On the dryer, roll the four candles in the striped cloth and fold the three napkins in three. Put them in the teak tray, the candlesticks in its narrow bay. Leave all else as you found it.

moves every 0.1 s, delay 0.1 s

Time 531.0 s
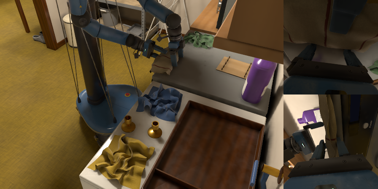C542 R533685536588517455485599508039e422628538 L550688528519598491546500589090e498619601

hold
R500499500500500500493
hold
R500499500500500500493
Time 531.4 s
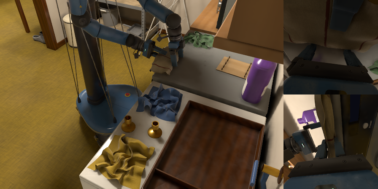C542 R533685536588517455485599508025e422628538 L550688528519598491546500589090e498619601

hold
hold
R500500500
R500500500500500500493
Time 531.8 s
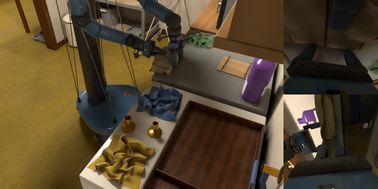C542 R533685536587517455485598508024e422628538 L550688528519598491546500589090e498619601

R500500500500500500504
R500501500
hold
hold
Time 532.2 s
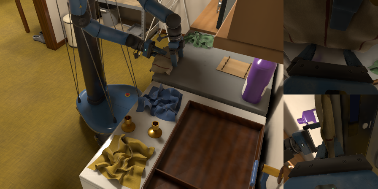C542 R533685536587517455485598508023e422628538 L550688528519598491546500589090e498619601

R500500500
R500501500
hold
hold
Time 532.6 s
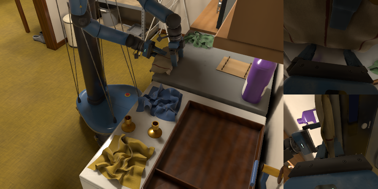C542 R533686536587517455485598508023e422628538 L550688528519598491546500589090e498619601

R500500500
hold
R501500500
hold
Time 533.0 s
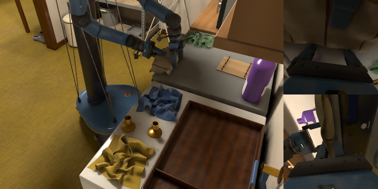C542 R533686536587517455485598508023e422628538 L550688528519598491546500589090e498619601

hold
hold
hold
hold
R500500500500500500492 L503497499
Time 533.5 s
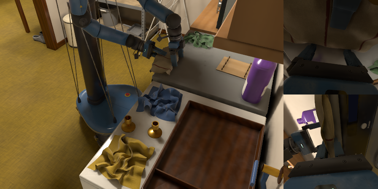C542 R533686536587517455485598508023e422628538 L550688527519598491546500589090e498619601

L506495498
L510491496
L513489497
R500499500 L512487500500502500500
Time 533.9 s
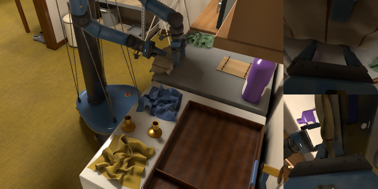C542 R533686536587518455485598509023e422628538 L553685526519598491546500589090e500618599

L510485503501504500500
R500498500 L510485507501505500500
R500498500500500501500 L511485508501505501500
R500497500 L511485510502505501500
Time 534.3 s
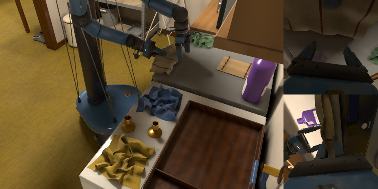C542 R533685536587518455484598509023e422628538 L558679528518598491551499586090e502617599

R501497500501500501500 L512484510502505500500
R501497499501500501500 L511486511501505500500
R501496499 L511486512501505501500
R501497500501500501500 L510487513502506501500
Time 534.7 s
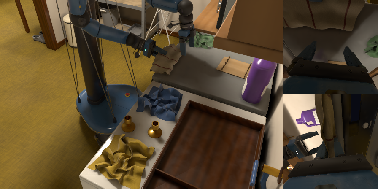C542 R534684536587520455483598509023e421628537 L563673533516598491558498582090e504617601

R501497500501500502500 L510488513502507500500
R501497499501500502500 L510489514502508500500
R502497499501500503500 L509490515502509500500
R503496499501500503500 L509490515502510500500
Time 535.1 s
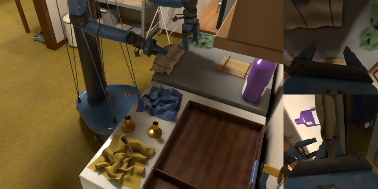C542 R534683536586523455480597511023e420628537 L568667539515599492567496575090e506617603

R503496499501500503500 L509490516502510500500
R503496498502500503500 L508490517502510500500
R503496498 L508491517502510500500
R504495498501500502500 L508492517502510500500
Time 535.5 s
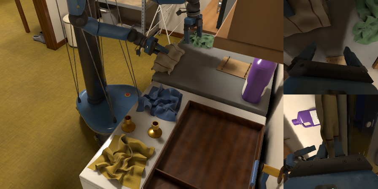C542 R536682535585528456475596513023e419628537 L572663546513599493577494563090e507618605

R504495498501500503500 L508492517502510500500
R504496498502500503500 L507492517502510500500
R504496498502500503500 L507492517502510500500
R504496498501500503500 L506492517502510500500
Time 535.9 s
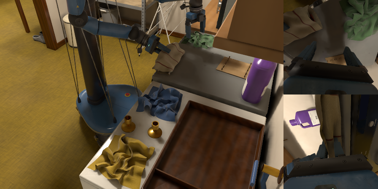C542 R538680534584533457471595516023e419628537 L575660553512599493586493550090e509618608

R504495498501500503500 L505493516502510500500
R505495498502500503500 L505493516502511500500
R505495498502500503500 L505493516502512501500
R505496498501500503500 L504494516502511501500
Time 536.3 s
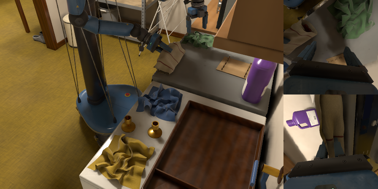C542 R540678533582538458467593518023e419628538 L578657561511599494593492535090e509619611

R505496497501500503500 L504494516501511500500
R505495497502500503500 L502494517502511500500
R505495497502500503500 L502494517502511501500
R504495498501500503500 L501496515502510501500
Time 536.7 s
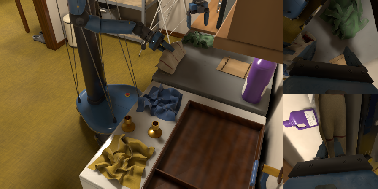C542 R542676532580543459462590520023e420628538 L579654568509599495598492518090e510619613

R504496498501500503500 L501496513501509500500
R503497498 L500497510501507500500
R502497499 L500498506501504500500
R501498500500500500500
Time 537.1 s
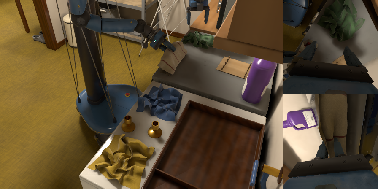C542 R543675531579546459459589521023e421628539 L579653573508600495600492506090e510620615

hold
L500500500
hold
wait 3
R499498500
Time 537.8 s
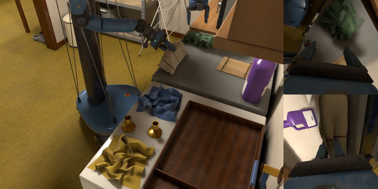C542 R544675531579547460459589522023e422628539 L580653573508600496600492505090e510620615

hold
hold
hold
R501498500500500501500
R503497499501500502500
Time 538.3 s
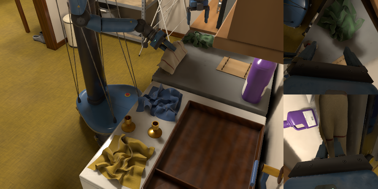C542 R544675531579547460459588522023e421628539 L580653573508600496600492505090e510620615

R505496498502500502500
R505495497502500503500
R506494496502500504500
R507493496502500504500
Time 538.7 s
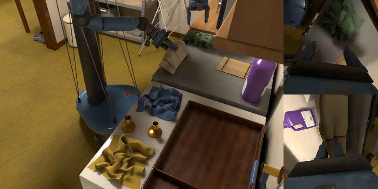C542 R546673530576551461455586524023e423629539 L580653573508600496600492505090e510620615

R507494496502501504500
R507494497501500503500
R507494497501500503500
R507494496502500503500
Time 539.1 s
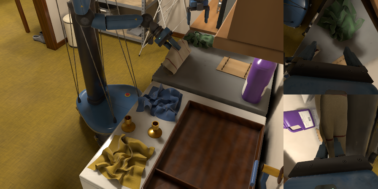C542 R549671528573557462450582526023e427629540 L580653573508600496600492505090e510620615

R507495496502500504500
R507495497502500504500
R507494496502500503500
R507495496501500503500
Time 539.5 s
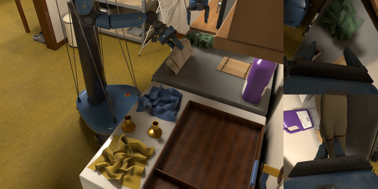C542 R553669526570562464445578529023e431629540 L580653573508600496600492505090e510620615

R507495497501500503500
R506496497501500503500
R503497498501500502500
R502497499
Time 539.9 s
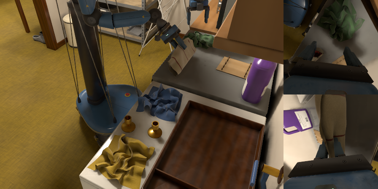C542 R555668525567566466441575531023e436628541 L580653573508600496600492505090e510620615

hold
hold
R499499500500500500500
hold
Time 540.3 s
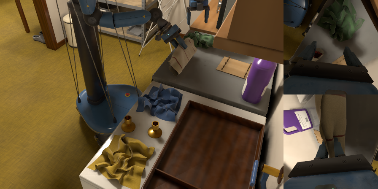C542 R556667525567566466441575531023e437628541 L580653573508600496600492505090e510620615

hold
hold
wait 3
R501496499 L499499501500502499500
R502491498 L498499502499504497500
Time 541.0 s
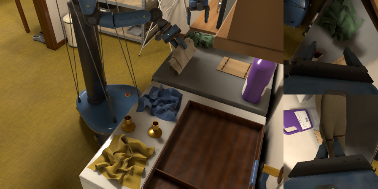C542 R556667525566567466441575531023e437628541 L580653573508600496600492505090e510620615

R503487496 L498498503498505495500
R503484494 L497498503498506493500
R502483492 L496498504498507492500
R502483491 L496498504498508491500
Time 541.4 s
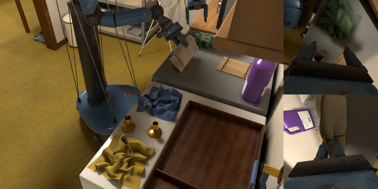C542 R557662522566567466441575531023e438628540 L579652574516598492599483497090e506622618

R502485491 L496498504497508491500
R502487490 L495498504497508492500
R501490489 L495498504498507492500
R500491488 L495499504499507492500
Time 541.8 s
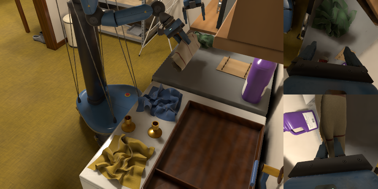C542 R558656518566567466441575531023e440628540 L577651576527595485595471486090e498625623

R499491487 L494499504499507491500
R499491485 L494498504499507491500
R497493484 L494498505499506492500
R497493483 L494498505499506492500
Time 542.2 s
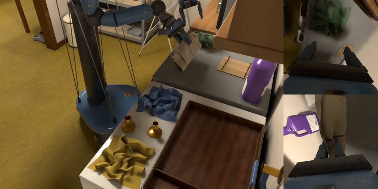C542 R558653512566567466441575531023e440628539 L575650578538590481588458477090e490627628

R497495484 L494499505499506492500
R497496485 L495499504500505493500
R497498489 L496499503500504495500
R497499493 L497499502
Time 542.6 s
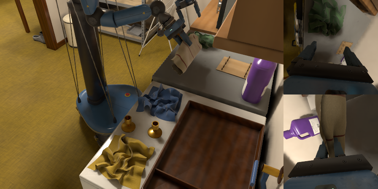C542 R557651505566567466441575531023e440628538 L572650580546586476580449470090e483628633

R498499497 L499499501500501499500
hold
hold
hold
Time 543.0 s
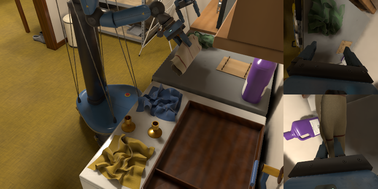C542 R556651504566567466441575531023e440628538 L572650580547585476579447469090e481629634

hold
hold
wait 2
B500499500
B501498500
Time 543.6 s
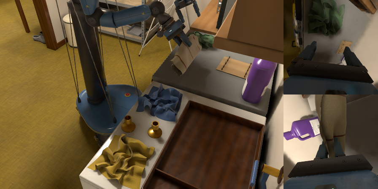C542 R556651504566567466441575531023e440628538 L572650580547585476579448469090e481629634

B501496500
B502495500
B502494500
B502493500
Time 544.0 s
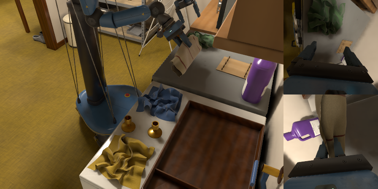C542 R556651502566567466441575531023e440628536 L572650578547585476579448469090e481629632

R500499500 B502492500
B503492500
B504491500
B504491500
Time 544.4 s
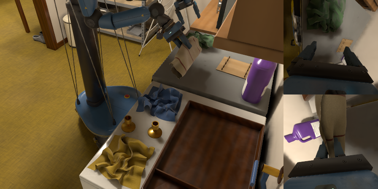C542 R555651498566566466441575531023e439628533 L571650575547585476579447469090e480629629

B503490500
B503490500
B503490500
B503491500
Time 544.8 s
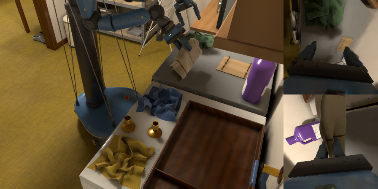C542 R555651493566567466441575531023e438628528 L571650570547585476579448469090e479629624

B503492500
B503492500
B502493500
B502494500
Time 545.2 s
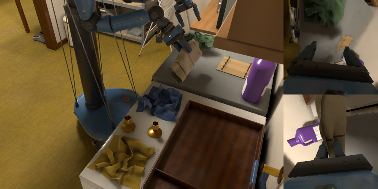C542 R554651490566567466441575531023e438628524 L570650566547585476579448469090e479629620

B502495500
B502496500
hold
B500499500
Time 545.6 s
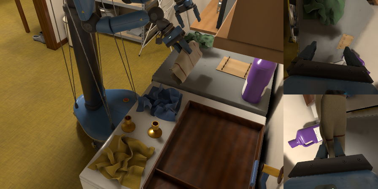C542 R554651487566567466441575531023e438628522 L570650564547585476579448469090e479629618

L500500501
B500498500
B501497500
B502496500
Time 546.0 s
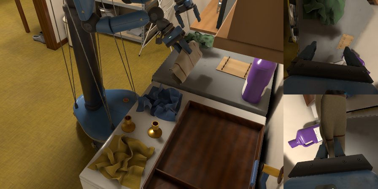C542 R554651487566567466441575531023e437628522 L569650564547585475579448469090e478629617

B502495500
B502493500
B503492500
B503492500
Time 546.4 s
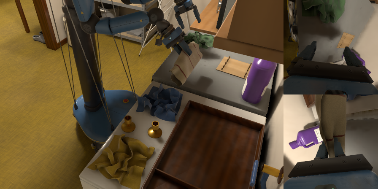C542 R553651484566567466441575531023e437628519 L569650561547585476579448469090e478629615

B503491500
B503491500
B503490499
B503490499
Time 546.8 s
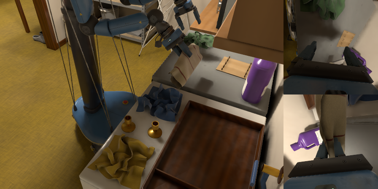C542 R553651480566567466441575531023e437628515 L568650557547585476579448469090e477629611

B503490500
B503491501
B503492500
B503492500
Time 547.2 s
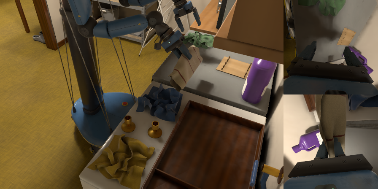C542 R552651476566567466441575531023e436628511 L568650552547585476579448469090e477629606

B503493500
B502494500
B502495500
B501495500
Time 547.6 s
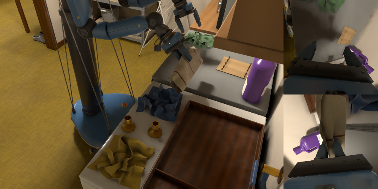C542 R551651473566567466441575531023e435628507 L567650549547585476579448469090e476629603

hold
B501499500
hold
B501498500
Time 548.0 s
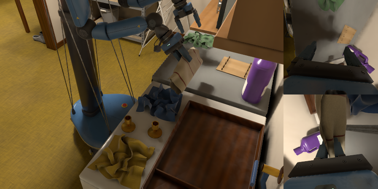C542 R551651471566566466441575531023e435628506 L567650548547585476579447469090e476629602

B500497500
B501496500
B502495500
B502493500
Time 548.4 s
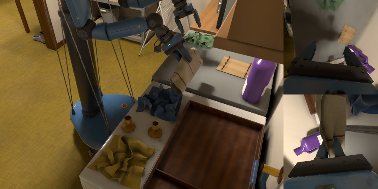C542 R551651470566567466441575531023e435628505 L567650547547585476579448469090e476629601

B502492500
B503492500
B503492500
B503491500
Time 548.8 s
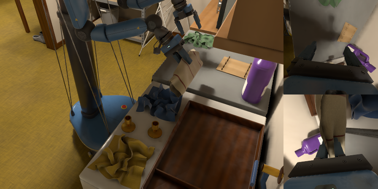C542 R550651467566567466441575531023e434628501 L566650543547585476579448469090e475629597

B503490500
B504490500
B504491499
B503491499
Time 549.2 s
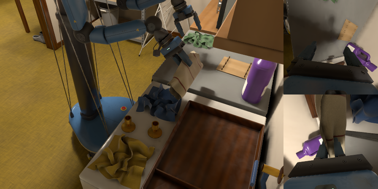C542 R550651462566567466441575531023e434628497 L566650539547585476579447469090e475629593

B503491500
B503491501
B503492500
B502494500
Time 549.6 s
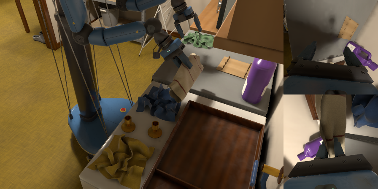C542 R549651458566567466441575531023e433628493 L565650534547585476579448469090e474629589

B501495500
B501496500
B501496500
hold
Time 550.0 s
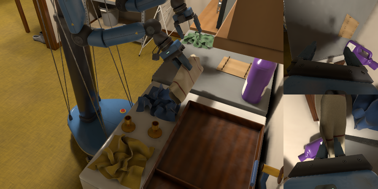C542 R549651456566567466441575531023e433628490 L565650532547585476579448469090e474629586

hold
B501499500
B501498500
B501497500
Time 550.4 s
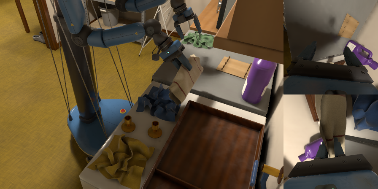C542 R549651455566567466441575531023e433628490 L565650532547585476579447469090e474629585

B502495500
B502494500
B502493500
B503492500
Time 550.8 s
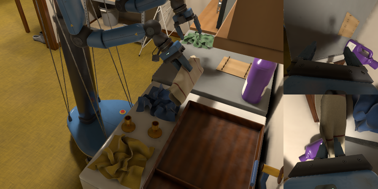C542 R548651453566567466441575531023e432628488 L564650529547585476579448469090e473629583

B503491500
B503491500
B503490500
B504490500
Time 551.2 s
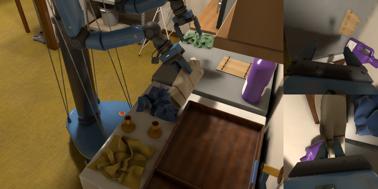C542 R548651449566567466441575531023e432628484 L564650525547585476579448469090e473629579

B503490499
B503491499
B503491500
B503492501
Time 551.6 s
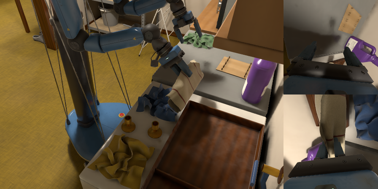C542 R547651444566567466441575531023e431628479 L563650520547585476579448469090e472629575

B503492500
B502493500
B502494500
B502496500
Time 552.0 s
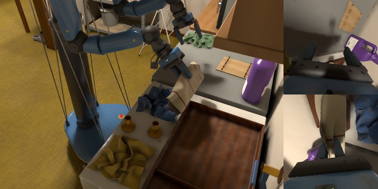C542 R547651441566567466441575531023e430628476 L562650517547585476579448469090e472629571

B501497500
hold
B500499500
B501498500
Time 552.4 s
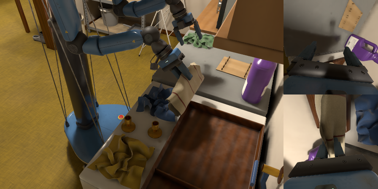C542 R546651440566567466441575531023e430628474 L562650516547585476579448469090e471629570

B501497500
B502495500
B502493500
B503492500
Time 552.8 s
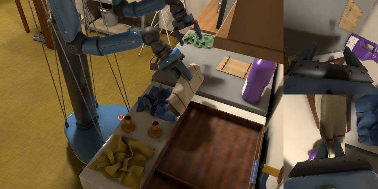C542 R546651438566566466441575531023e430628473 L562650515547585475579447469090e471629569

B503492500
B503491500
B503491500
B503491500
